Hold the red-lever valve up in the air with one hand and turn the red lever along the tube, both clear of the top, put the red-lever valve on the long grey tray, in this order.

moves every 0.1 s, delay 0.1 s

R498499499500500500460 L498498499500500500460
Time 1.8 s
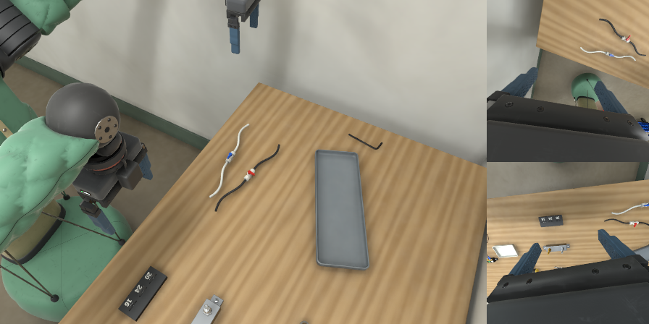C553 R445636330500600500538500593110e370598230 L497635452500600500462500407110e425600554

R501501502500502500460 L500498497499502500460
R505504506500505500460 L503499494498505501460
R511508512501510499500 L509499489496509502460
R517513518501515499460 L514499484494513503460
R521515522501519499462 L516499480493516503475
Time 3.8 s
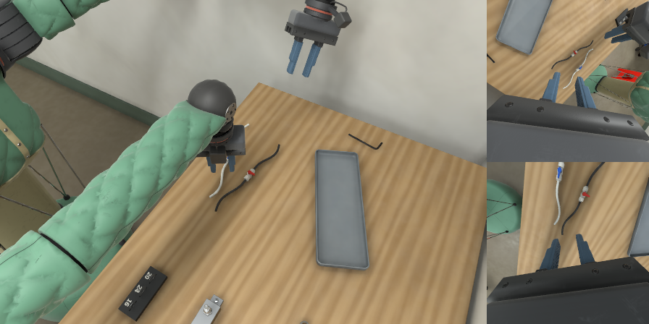C553 R485667372503600506600497500032e407606265 L529636417473587459406467493031e450600527

R520521522502520500500 L517498478487515496500
R519524520502520500500 L517498478487514496500
R517527517502520500500 L517497478487514495500
R513530515502520500500 L517499478486514495500
R508531510502520500500 L517498478486514495500e519515467
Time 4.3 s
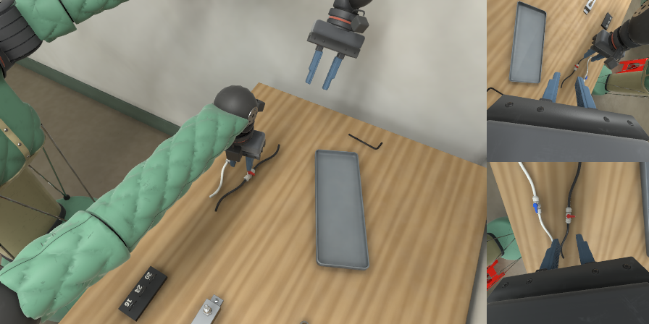C553 R496682383504600508592499461032e416614279 L540636405466577446406478528031e459606514

R503530505502518500500 L517498479486513495500e518512466
R500525501502513500500 L517496479486512494500
R499517500501506499500 L516498480486511494500
R499509500 L513498483488509495500
L510499487491507496500
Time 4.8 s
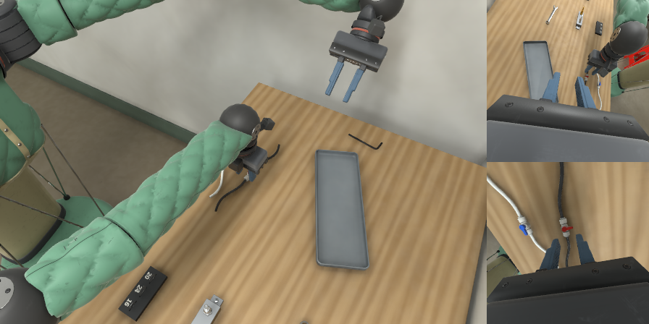C553 R497693384506599509583500445032e417620280 L549636395460567437414496550031e466611502

L505498493495504498500
L501498496498502499500
L498497498
hold
hold
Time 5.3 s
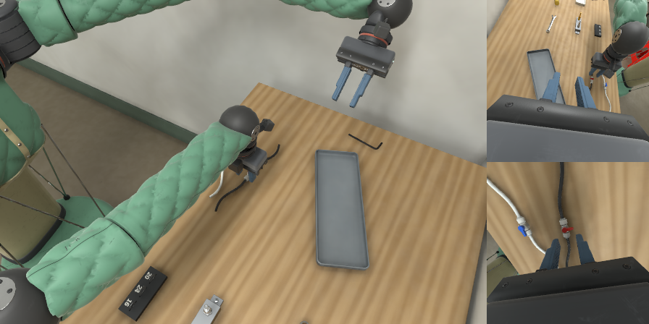C553 R497693384506599509583500445032e417620280 L550635393459564435416500554031e467613499

hold
hold
R498497500 L497496500
hold
R498497499
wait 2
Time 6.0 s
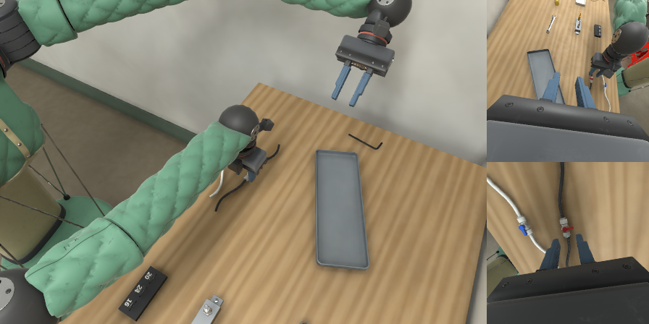C553 R497693384506599509583500445032e417620280 L550635393459564435416500554031e467613499

R499504500
R498509501
R498513501
R498513500
R498510500
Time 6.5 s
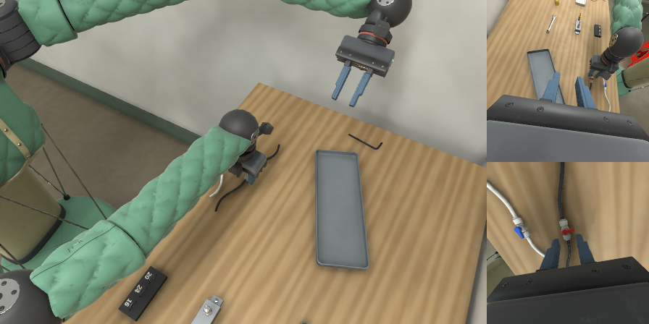C553 R497698385506599509583500445032e417623280 L550635393459564435416500554031e467613499

R499506500e505506506
hold
R499499499
hold
R499498499500500500468
hold
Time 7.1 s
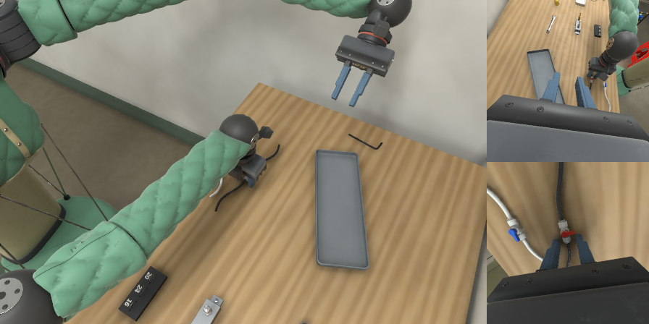C553 R497700384506599509583500445032e417623280 L550635393459564435416500554031e467613499

hold
hold
hold
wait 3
R498490500
R499480500
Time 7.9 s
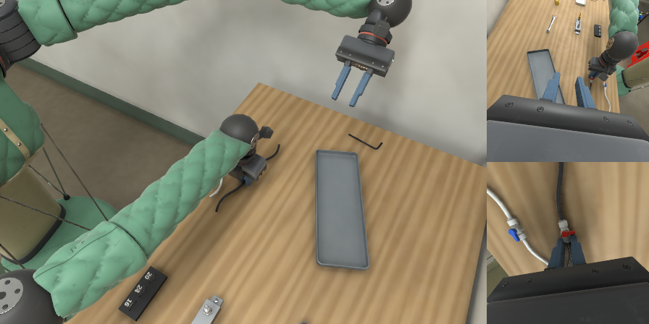C553 R497700384506599509583500445013e417623280 L550635393459564435416500554031e467613499

R503466499503497498500
R508458497507494496500 L498498499
R518457492510492493500 L496502495
R528463488511490491500 L492508489
R537471485512489490500 L488516482e504510490
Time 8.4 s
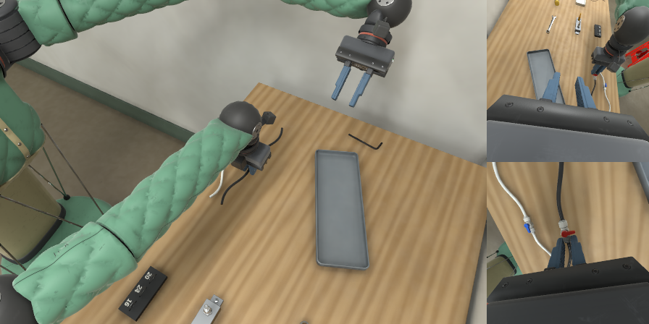C553 R502682383511597520588499453013e414619274 L549636392459564435416500554031e467614499

R541477483512490489500 L484523476e504512490
R543479482512490488500 L481528472e505513488
R542480482511490488500 L480528471e506515486
R542479482511491488500 L482524473e505516487
R539480483510492488500 L484520477e505515487
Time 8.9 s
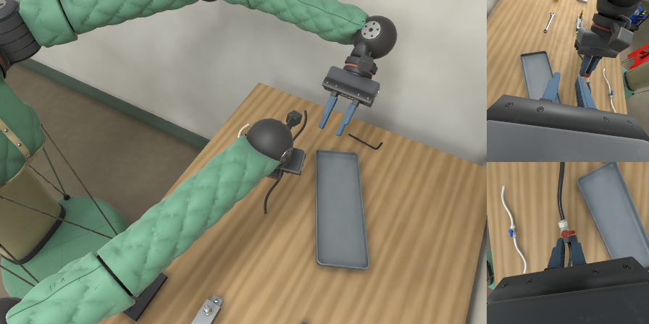C553 R525671374523588542595490469013e413628272 L542649379459565436416500554031e468618498

R530485487508494490500 L489513485e504511488
R519491491505496493500 L493507492e504508488
R509494496503498496500 L496501497
R502495499501499498500
hold
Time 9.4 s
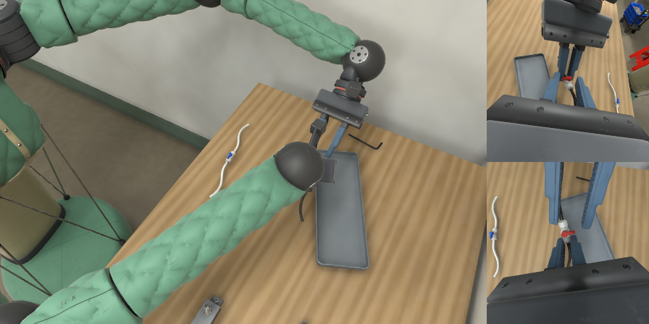C553 R537666370529579553595481475013e413632272 L538655373459564435416500554031e468620497

hold
L496503496499499500500
R499498499 L494507493
L493507493
L495503495
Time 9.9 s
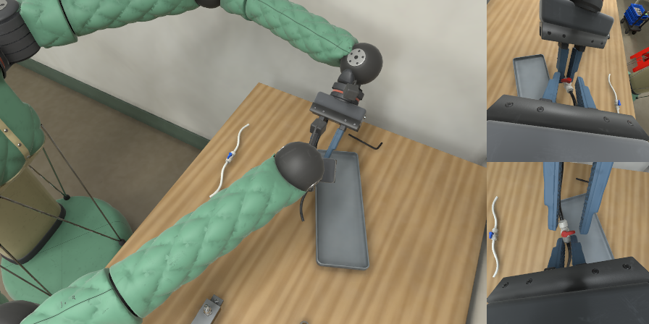C553 R537666369529579553595481476013e413632272 L537657372459564435415500553031e468621498

R498498500 L496500499
L496498502
L496496505
L496495506
L495495507
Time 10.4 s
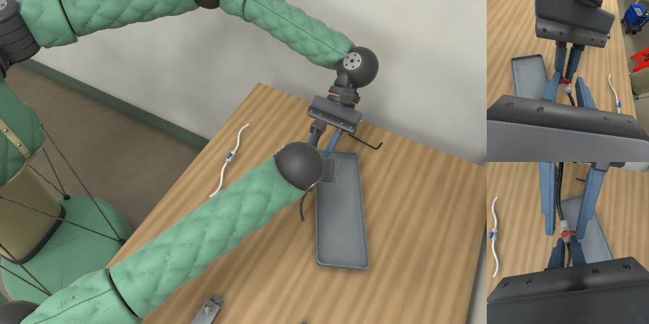C553 R536666370529579553595481476013e413632272 L535658372460564434415500553031e468622499

L493496507
L492497506
L491498504
L492499502e502503495
L493500500e502502494
